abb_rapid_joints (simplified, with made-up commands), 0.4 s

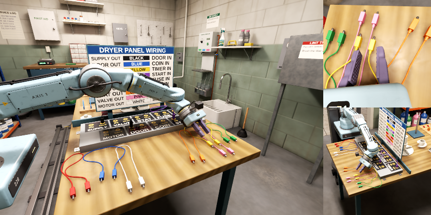R joints 3 73 5 42 -85 74 -100, 818 -158 48, 25 -76 -60, -95 -31 0, 30. Torso joints 447. Base. Camera 445 -574 358, 40 85 -35, 91 -42 1
MoveAbsJ [2.5,72.9,4.9,41.5,-85.0,73.8,-99.9], v10, fine, tool0;
g_MoveTo 29.7;
Set_torso [446.8];
Set_base [0.0,0.0,0.0];

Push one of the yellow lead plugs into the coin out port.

MoveAbsJ [2.4,73.6,4.3,41.5,-85.5,73.0,-98.8], v20, fine, tool0;
Set_base [0.0,0.2,0.0];
